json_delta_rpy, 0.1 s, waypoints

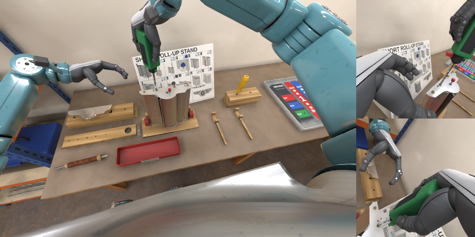R 515 -25 394, 4 1 -100, 80 60 4, 35, tips 23 20 124, 23 71 125, 6 69 125. L 527 108 297, -46 -73 -50, -85 53 0, 74, tips 15 -3 125, 24 -92 125, 7 -92 125. Base. Camera 120 -17 622, 53 -13 -84, -24 -97 0

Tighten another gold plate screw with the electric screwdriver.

{"right": {"position": {"x": -0.6, "y": 1.3, "z": 7.1}, "rotation": {"roll": 0.2, "pitch": -0.1, "yaw": 5.4}, "grip": 0.21, "thumb": {"thumb_x": 6.6, "thumb_y": 31.9, "thumb_z": -11.0}, "index": {"index_x": -2.1, "index_y": -18.0, "index_z": -5.0}, "middle": {"middle_x": 0.0, "middle_y": -14.3, "middle_z": -5.7}}, "left": {"position": {"x": -0.8, "y": 0.1, "z": 0.2}, "grip": 0.76, "thumb": {"thumb_x": 0.1, "thumb_y": 0.1, "thumb_z": 0.0}, "index": {"index_x": -0.1, "index_y": -1.3, "index_z": 0.0}, "middle": {"middle_x": 0.0, "middle_y": -0.2, "middle_z": 0.0}}, "base": {"forward": 0.1, "left": 0.1, "turn_left": 0.0}}
